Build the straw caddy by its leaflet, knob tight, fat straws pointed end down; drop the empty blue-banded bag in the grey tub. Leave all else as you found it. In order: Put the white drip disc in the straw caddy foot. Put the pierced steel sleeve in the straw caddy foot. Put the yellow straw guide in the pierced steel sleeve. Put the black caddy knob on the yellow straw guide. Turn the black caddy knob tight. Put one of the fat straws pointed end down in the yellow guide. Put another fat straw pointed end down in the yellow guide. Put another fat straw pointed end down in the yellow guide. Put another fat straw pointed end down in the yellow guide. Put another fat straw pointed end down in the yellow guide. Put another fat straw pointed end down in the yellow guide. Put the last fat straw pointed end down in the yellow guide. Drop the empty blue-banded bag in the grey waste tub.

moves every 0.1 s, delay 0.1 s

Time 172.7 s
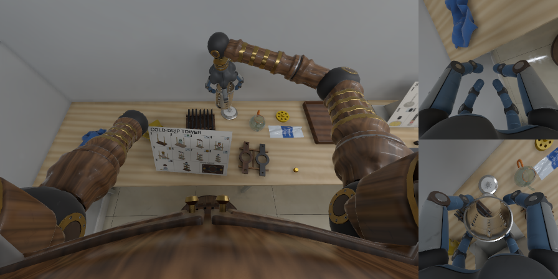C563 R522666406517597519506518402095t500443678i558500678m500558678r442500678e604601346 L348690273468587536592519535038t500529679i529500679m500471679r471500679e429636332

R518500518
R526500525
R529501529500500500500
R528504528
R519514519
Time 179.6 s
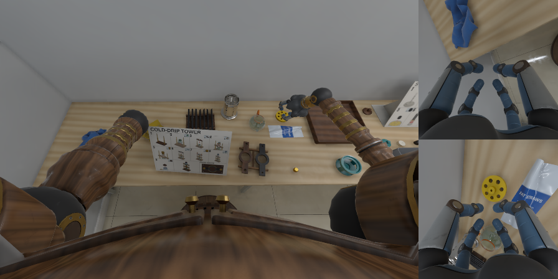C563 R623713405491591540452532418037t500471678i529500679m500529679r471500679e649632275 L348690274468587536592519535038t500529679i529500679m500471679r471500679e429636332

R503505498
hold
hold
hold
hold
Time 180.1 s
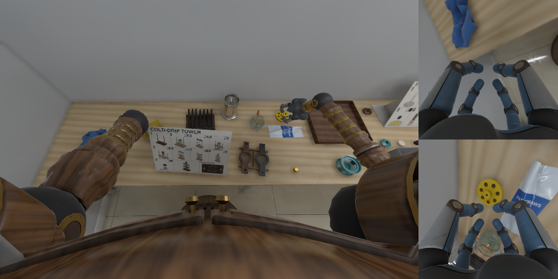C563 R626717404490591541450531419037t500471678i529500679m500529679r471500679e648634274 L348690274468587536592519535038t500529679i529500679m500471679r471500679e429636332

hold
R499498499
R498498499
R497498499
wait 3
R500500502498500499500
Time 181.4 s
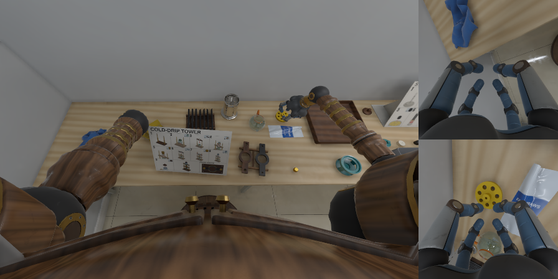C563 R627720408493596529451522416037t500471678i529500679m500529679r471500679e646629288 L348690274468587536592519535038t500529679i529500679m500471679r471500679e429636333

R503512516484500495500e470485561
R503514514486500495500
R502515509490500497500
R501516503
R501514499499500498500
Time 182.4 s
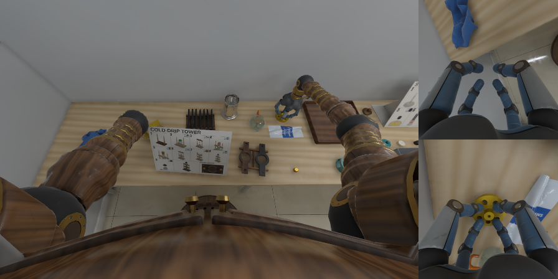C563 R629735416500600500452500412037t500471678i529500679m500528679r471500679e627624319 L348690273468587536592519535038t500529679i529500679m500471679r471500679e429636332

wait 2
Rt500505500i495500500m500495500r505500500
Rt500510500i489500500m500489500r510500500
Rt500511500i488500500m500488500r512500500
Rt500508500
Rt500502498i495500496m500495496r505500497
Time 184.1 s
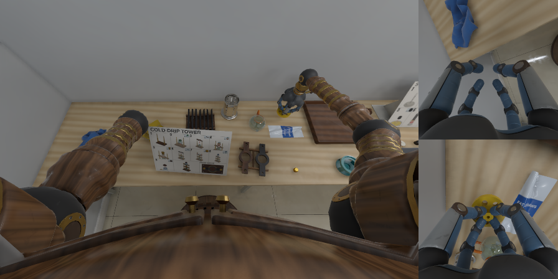C563 R626719415503600507453508412017t500481677i519500677m499518677r482499677e636621312 L348690273468587536592519535038t500529679i529500679m500471679r471500679e429636332

R474452498512498497500e519493480
R470447498514497497500r519502489e518492481
R463450498513497497500
R455456498512497498500
R448466499509497500500
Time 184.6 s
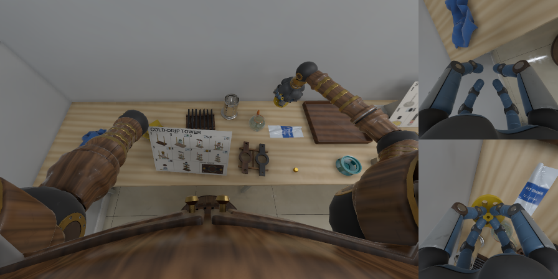C563 R609693416508594532458532415017t500482677i519500677m499518677r482499676e648617299 L348690274468587536592519535038t500529679i529500679m500471679r471500679e429636332

R442477500506496501500
R438487501504496502500
R437494500502497503500
R437498500501497503500
R437499500500496503500
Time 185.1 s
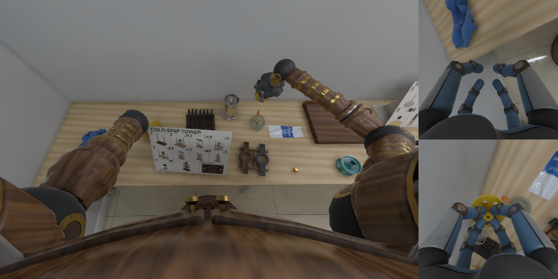C563 R577684416503591541462539416017t500482677i519500677m499518677r482499676e642620305 L348690274468587536592519535038t500529679i529500679m500471679r471500679e429636332

R437499500497496503500
R437500500494497503500
R439501501489497502500
R441501501484496500500
R449501502481497499500
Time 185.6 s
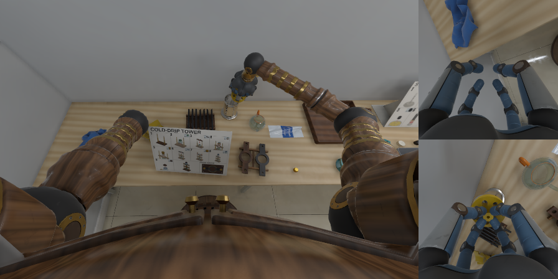C563 R542685416497596528466526409017t500482677i519500677m499518677r482499676e624621324 L348690273468587536592519535038t500529679i529500679m500471679r471500679e429636332

R458501502481497498500
R471500501485498498500
R483499499491499499500i479498487m504480488r518502489
R493498499496500500500
hold
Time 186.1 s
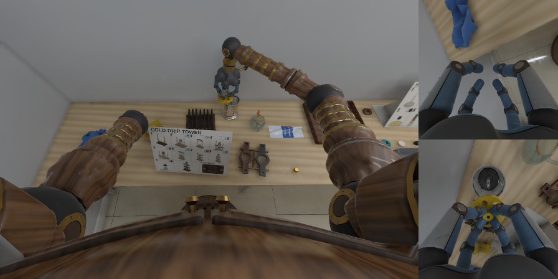C563 R525686416500600501470501405017t500482677i519499677m499518677r482499676e601614342 L348690273468588536592519535038t500529679i529500679m500471679r471500679e430636331

hold
hold
hold
hold
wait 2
R502500498
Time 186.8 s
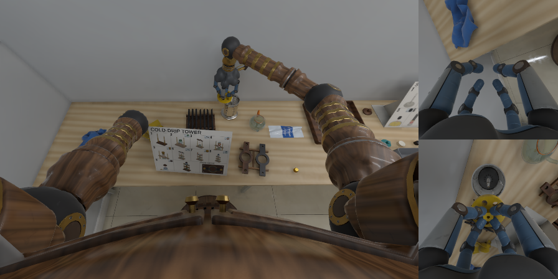C563 R525686416500600500470500405017t500482677i519499677m500518677r483500676e599614342 L348690273468587536592519535038t500529679i529500679m500471679r471500679e429636332

hold
hold
hold
R505499501e499495503
R511499504
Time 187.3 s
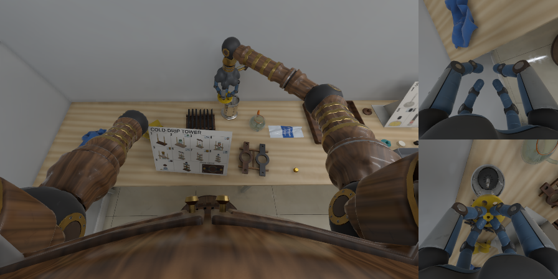C563 R525686416500600500470500405017t500482677i519499677m500518677r483500676e600614342 L348690273468587536592519535038t500529679i529500679m500471679r471500679e429636332

R519500509500500499500
R524502512
R524504512500500499500
R520506509t500515491m504481488r517502490
R512507504500500499500
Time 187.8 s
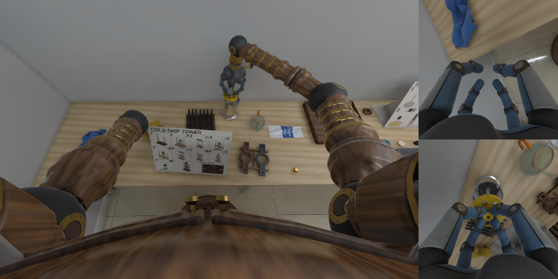C563 R535688422501600500470500405017t500482677i519499677m500518677r483500676e602612342 L348690273468587536592519535038t500529679i529500679m500471679r471500679e429636332

R504507500
R500504499
hold
hold
R500501498
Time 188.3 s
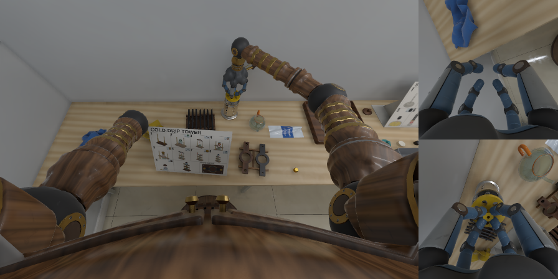C563 R538691423502600500470500405017t500482677i519499677m500518677r482500676e602613342 L348690273468587536592519535038t500529679i529500679m500471679r471500679e429636332

R500503498
R500504499
R500504499
R500504498
R500503498
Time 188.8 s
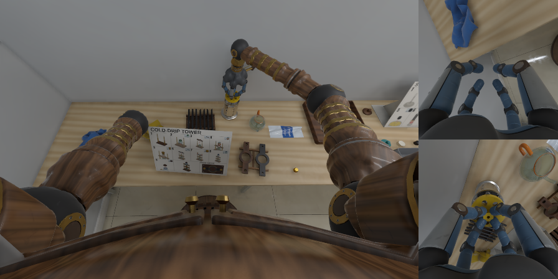C563 R537693423502600500470500405016t500482677i519499677m500518677r482500676e601614342 L348690273468587536592519535038t500529679i529500679m500471679r471500679e429636332

R500501499
hold
hold
R501503499
R501508499
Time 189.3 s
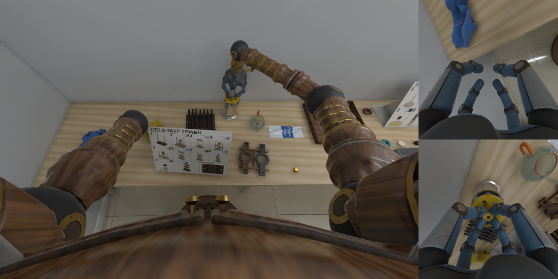C563 R537694423502600500470500405016t500482677i519499677m500518677r482500676e601614341 L348690273468587536592519535038t500529679i529500679m500471679r471500679e429636332

R500511498
R500511498
R500510499
R501510499
R501512498i478499486m504482490r515501491
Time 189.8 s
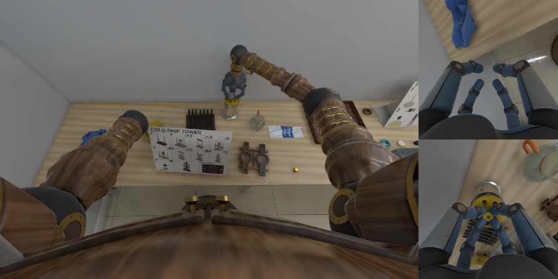C563 R537700423502600500470500405016t500481677i519499677m500517676r483500676e600617341 L348690273468587536592519535038t500529679i529500679m500471679r471500679e429637332

R501514498t500514492i478502487m499480489r519500489e495503501
R501515498e496503500
hold
hold
R501509498
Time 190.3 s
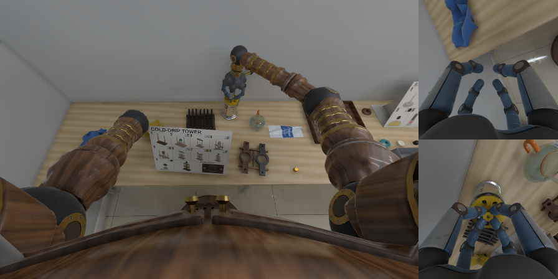C563 R537700425501600500470500405016t500481677i519498677m500517675r483499675e599616343 L348690274468587536592519535038t500529679i529500679m500471679r471500679e430636333

R501504498
R501499498
R501495498
R501493498
R500493498i478500487m501479488r520501488
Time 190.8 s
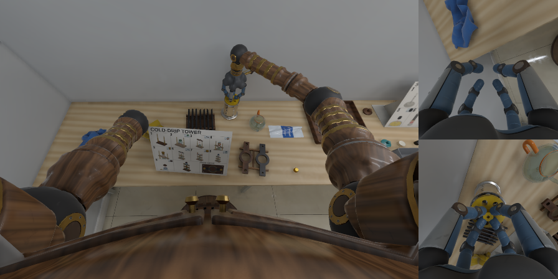C563 R537699423502600500470500405016t500481677i519500677m499517676r483499676e600616341 L348690273468588536592519535038t500529679i529500679m500471679r471500679e429636332

R500495498
Ri479499487m503479487r521502487
hold
hold
hold
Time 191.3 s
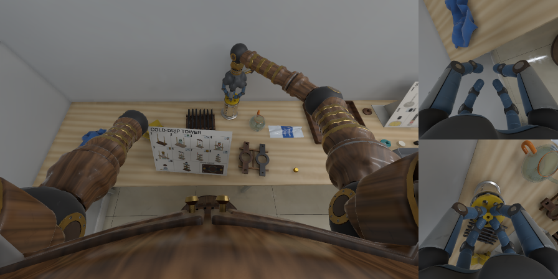C563 R537697423502600500470500405016t500481677i518500677m499517676r482499676e600615341 L348690273468587536592519535038t500529679i529500679m500471679r471500679e429636332

R500499498503500496500
R499499498505500493500
R499500498503500495500t500513492i479498487m503478486r521503486
R501502499
R501503499
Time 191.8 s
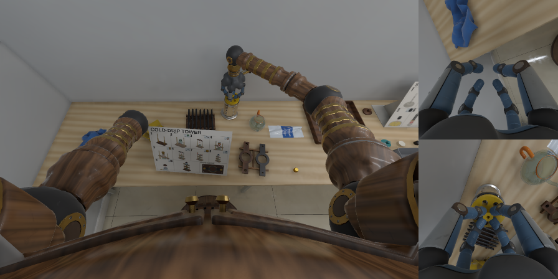C563 R537698423509600504470507405016t500481677i519500677m499517676r483499676e600615342 L348690273468587536592519535038t500529679i529500679m500471679r471500679e429636332

R501504499
R502503499
R502503499
R501502499
R501502499
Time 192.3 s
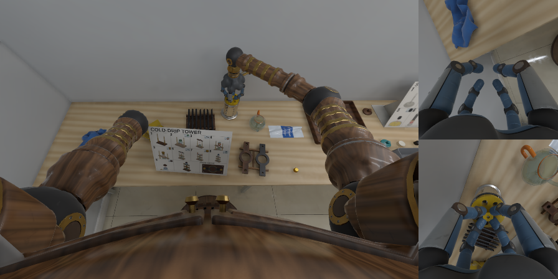C563 R537700423509600504470506405016t500481677i519499677m499517676r483499676e599616341 L348690273468587536592519535038t500529679i529500679m500471679r471500679e429636332

hold
Rt499513493i480498488m504478486r521503487
hold
hold
R502500499500500502500
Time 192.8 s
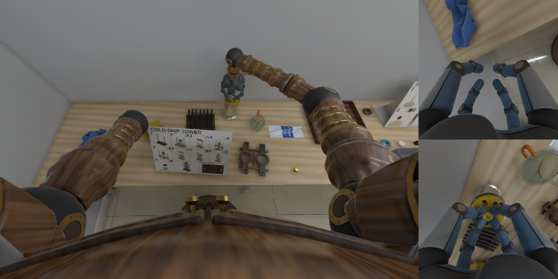C563 R537700423509600504470506405016t500481677i519499677m500517676r483499676e599616341 L348690273468587536592519535038t500529679i529500679m500471679r471500679e429636332

R502502499499500504500
R502504499498500504500
R501505499
R500505499499500501500
R500505499
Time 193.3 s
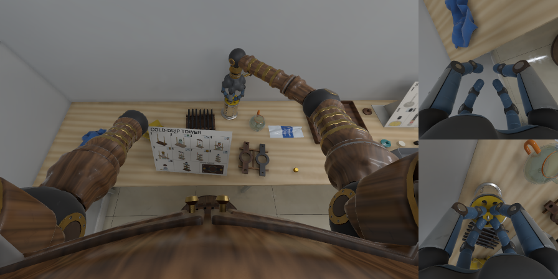C563 R537703423504600502470503405016t500481677i519499677m500517676r483499676e599618340 L348690273468587536592519535038t500529679i529500679m500471679r471500679e429636332

hold
R501502498
hold
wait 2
Rt500507496i489500494m502488493r511501494
Rt500499500i499500500m500499500r501500500
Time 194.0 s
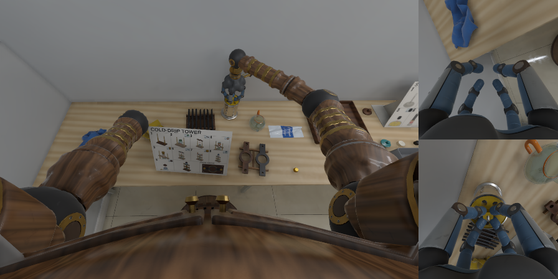C563 R537703423504600501470502405016t500481677i519499677m500517676r483499676e599618341 L348690273468587536592519535038t500529679i529500679m500471679r471500679e429636332

Ri501500500m500501500r499500500
Rt500498500i502500500m500501500r498500500
Rt500498500i502500500m500502500
Rt500497500i503500500m500503500r497500500
Rt500493501i507500501m501508501r493501501
Rt500491502i509501502m501511502r490501502
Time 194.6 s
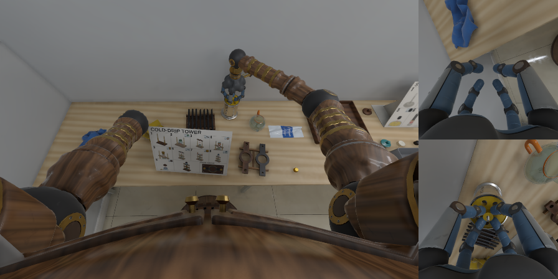C563 R537703423504600501470502405022t500478677i521499677m500519676r480499676e599618341 L348690273468587536592519535038t500529679i529500679m500471679r471500679e429636332

Rt500490502i510501502m501512503r488501503
Rt500492503i509501503m500511504r489501504
R500500499t500496502i505501502m500506503r493500503
R500496499t500503499i495501499m500494498r502500500
R500488498t500512495i484500493m500482492r514500494e501492504
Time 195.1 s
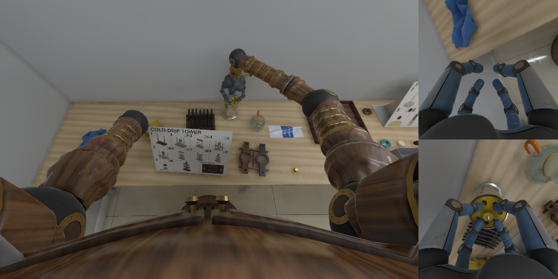C563 R537703423504600501470502405044t500468679i530500679m500532680r471500678e599618341 L348690273468587536592519535038t500529679i529500679m500471679r471500679e429636332

R500477498t500518491i475500487m500474487r524500488
R500469498t500513494i482500490m500482490r518500490
R501466499t500491504i513500506m500512506r488500506
R501472499t500487507
R500482499
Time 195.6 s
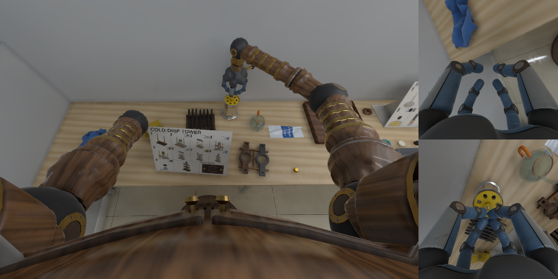C563 R537689423504600502470503405020t500478675i517500673m500518674r482500674e602613342 L348690273468587536592519535038t500529679i529500679m500471679r471500679e429636332

R500490499i507500503
R500495499
hold
hold
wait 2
R506500498502503500500
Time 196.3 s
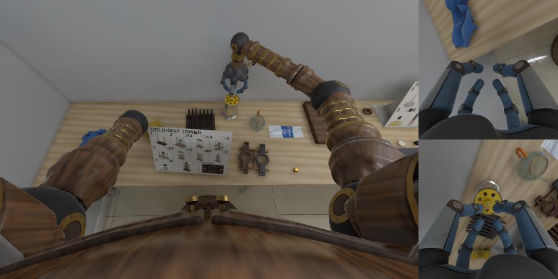C563 R537685423504600501470502405037t500472679i528500679m500528678r471500679e603610343 L348690273468587536592519535038t500529679i529500679m500471679r471500679e429636332

R512500496503506500500
R523499493505512500500
R536499491507518500500e530508480
R549499488508522501500e537510473
R558500486507524501500
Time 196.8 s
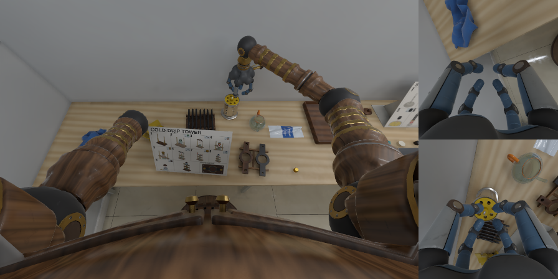C563 R547685421505600508453510412037t500472679i528500679m500528678r471500679e613614336 L348690273468588536592519535038t500529679i529500679m500471679r471500679e429636332

R561501486506526501500
R559502487505526500500
R551505489504524500500
R540507491503520500500
R526506494502514500500
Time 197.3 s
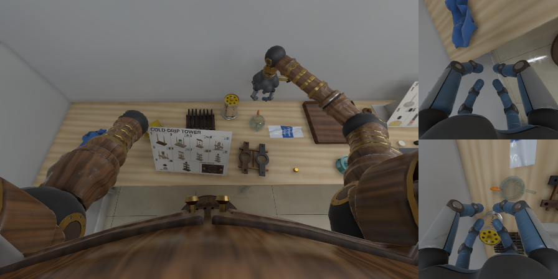C563 R579687415509598517418517446037t500472679i528500679m500528678r471500679e631622317 L348690273468587536592519535038t500529679i529500679m500471679r471500679e429636332

R514504496501509500500e503502495
R506501497
R501499498500501499500
R499499499
hold
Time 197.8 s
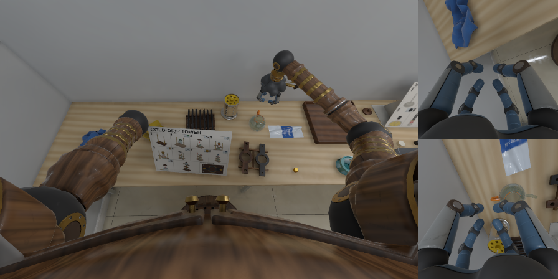C563 R587689413511598518410518460037t500472679i528500679m500528678r471500679e634625312 L348690273468587536592519535038t500529679i529500679m500471679r471500679e429636332

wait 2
R499499499
hold
R499499499 L500499499
hold
L500500499
hold
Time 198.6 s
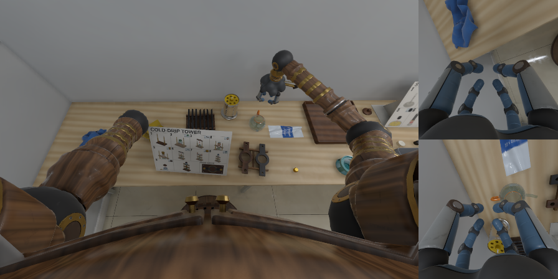C563 R587689413512598517410518460037t500472679i528500679m500528678r471500679e633624312 L348690273468587536592519535038t500529679i529500679m500471679r471500679e429636332

B500499500
B500495500
B499489500
B499483500
B499477499
B498471499
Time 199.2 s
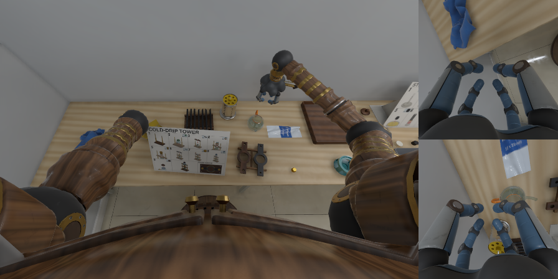C563 R587689413512598517410518460037t500472679i528500679m500528678r471500679e635624312 L349690273468588536592519535038t500529679i529500679m500471679r471500679e430636332

B498465499
B498461499
B497456499
B497452499
B497448499
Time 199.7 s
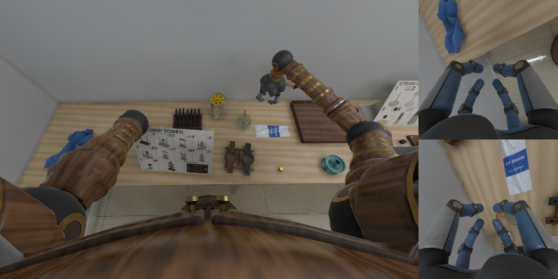C563 R587689413512598517410518460037t500472679i528500679m500528678r471500679e634624312 L348690273468588536592519535038t500529679i529500679m500471679r471500679e430636332

B497445499
B496441499
B496439498
B496437498
B497435499
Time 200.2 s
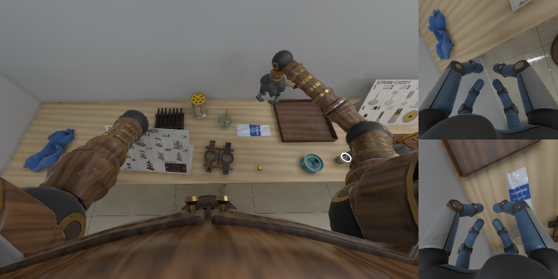C563 R587689413512598517410518460037t500472679i528500679m500528678r471500679e634624312 L348690273468588536592519535038t500529679i529500679m500471679r471500679e430636332

B496434499
B496434498
B496434498
B496434499
B496436499
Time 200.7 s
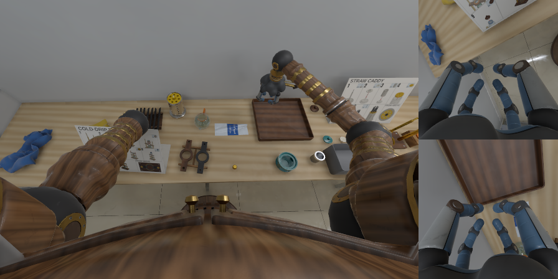C563 R587689413512598517410518460037t500472679i528500679m500528678r471500679e633624312 L348690273468587536592519535038t500529679i529500679m500471679r471500679e429636332

B496438499
B496439498
B497442498
B497446499
B497449499
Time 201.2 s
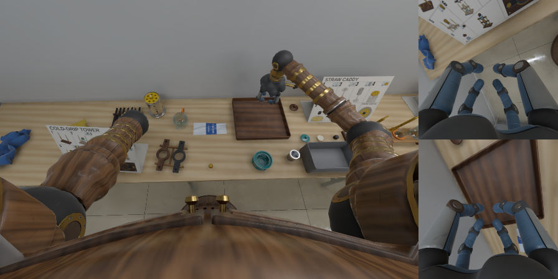C563 R586689413512598517410518460037t500472679i528500679m500528678r471500679e633624312 L348690273468587536592519535038t500529679i529500679m500471679r471500679e429636332

B497453499
B498457499
B498462499
B498467499
B498473500
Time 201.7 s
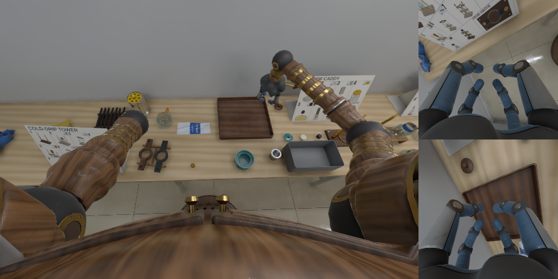C563 R586689413512598517410518459037t500472679i528500679m500528678r471500679e633624312 L348690273468587536592519535038t500529679i529500679m500471679r471500679e428636332

B499479500
B499484499
B499490499
hold
hold
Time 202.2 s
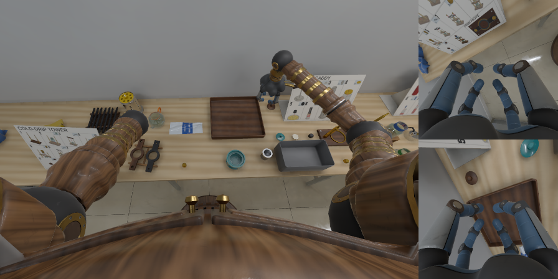C563 R586689413512598517410518459037t500472679i528500679m500528678r471500679e633624312 L348690273468587536592519535038t500529679i529500679m500471679r471500679e428636332

hold
R502500497501502500500
R508503495503506501500
R515507492505511501500
R522510488507515501500
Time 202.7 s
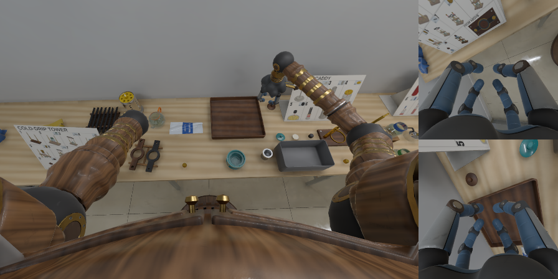C563 R588689412512597519409518464037t500472679i528500679m500528678r471500679e635626310 L348690273468587536592519535038t500529679i529500679m500471679r471500679e430636332

R532514482508520501500
R541517478509524500500
R547518476507524500500
R549517476505523500500
R550518476503522500500
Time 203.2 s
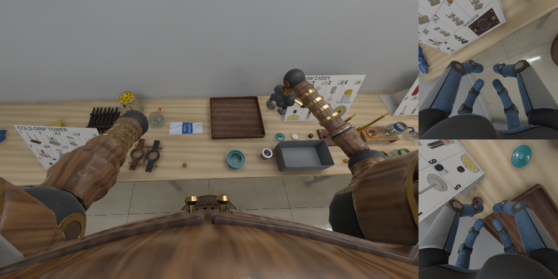C563 R608698404519594527402519504037t500472679i528500679m500528678r471500679e638638290 L348690273468587536592519535038t500529679i529500679m500471679r471500679e429636332

R550518475503522500500e502512471
R551517475503522500500
R551516476503522500500
R549516476504523500500
R547516477505524499500
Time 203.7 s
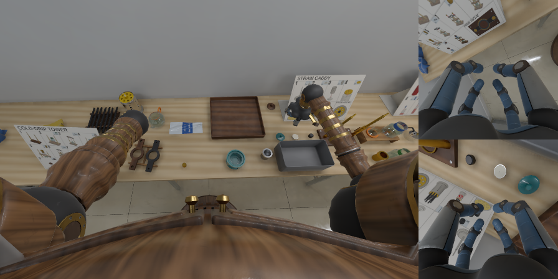C563 R637708390529593522413516546037t500472679i528500679m500528678r471500679e638646272 L348690274468587536592519535038t500529679i529500679m500471679r471500679e429636332

R540514480505522498500
R531511484505518498500
R521506489503512499500
R512503493502507499500
R505501496501504499500
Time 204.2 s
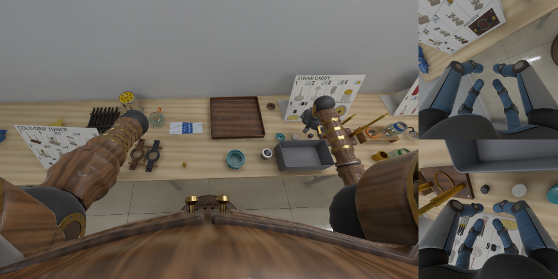C563 R657715381537591518435511575037t500472679i528500679m500528678r471500679e633652264 L348690274468587536592519535038t500529679i529500679m500471679r471500679e429636333

hold
hold
hold
hold
R502502499499500503500
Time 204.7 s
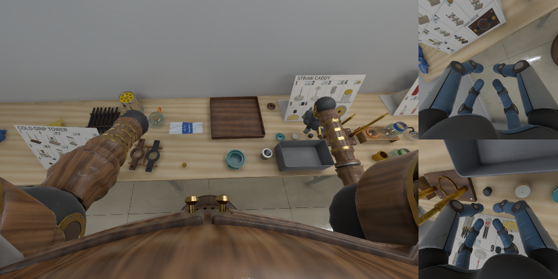C563 R659716380538591517438511578037t500472679i528500679m500528678r471500679e633653263 L348690274468587536592519535038t500529679i529500679m500471679r471500679e429636333

R506507498497500506500
R512514496494499512500
R517521495492499518500
R520524495491500520500
R519524495492500519500
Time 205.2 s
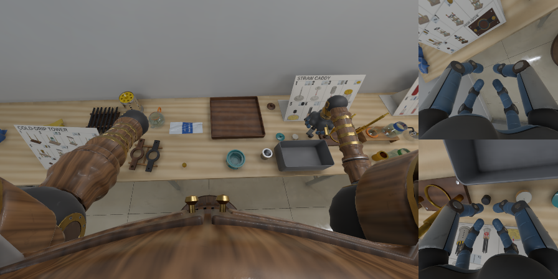C563 R665724378517598507436506577037t500472679i528500679m500528678r471500679e636649269 L348690274468587536592519535038t500529679i529500679m500471679r471500679e429636333

R513523496495500513500e506484525
R505522497498500507500
R500518498
R500512498
R499506498500500499500
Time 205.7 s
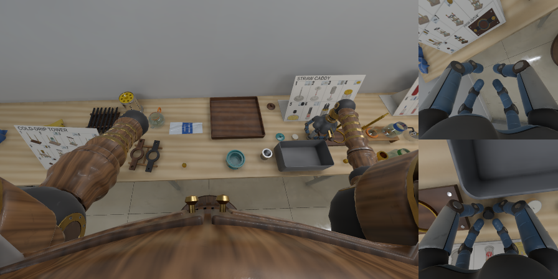C563 R669737377499600500435500576037t500472679i528500679m500528678r471500679e637643280 L348690274468587536592519535038t500529679i529500679m500471679r471500679e429636332

hold
hold
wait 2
Rt500505500i495500500m500496500r504500500
Rt500510500i490500500m500490500r510500500
Rt500512500i488500500m500489500r512500500
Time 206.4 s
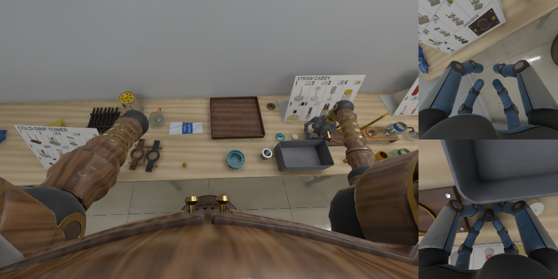C563 R669739377500600500436500576036t500473679i528500679m500528679r472500679e637644280 L348690274468587536592519535038t500529679i529500679m500471679r471500679e429636332

Rt500505500i495500500m500494500r506500500
Rt500508495i487500493m500487493r512500493
Rt500517488i473500482m500473482r525500483
Rt500525482i464500472m500464472r535500473
Rt500524484i465500474m500466475r533500476
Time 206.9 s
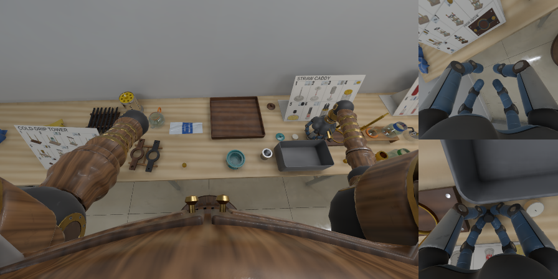C563 R669739377500600500436500576020t500481678i520500679m500521679r480500678e637644280 L348690274468587536592519535038t500529679i529500679m500471679r471500679e429636332

R499496499t500519488i472501480m500472481r527500482
R499491499t500515491i476501485m499476486r522499487
R499484499m499476485r522499486
R499474500
R499463499
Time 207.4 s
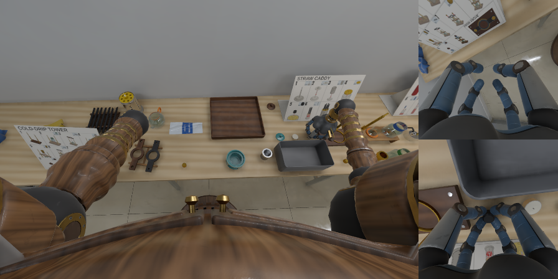C563 R669735377500600500436500577020t500481678i520499678m501520678r481500677e637644279 L348690274468587536592519535038t500529679i529500679m500471679r471500679e429636332

R500452499t500518488i472501481m499473482r526499483e513489495
R499447499500499500500t500521486i469501478m499470479r529499480e515486496
R496446500500496501500t500523484i466501475m499467476r532499477e514485499
R489452501499491501500t500523485i466501476e512486502
R480466503499485500500r532499478e508489504
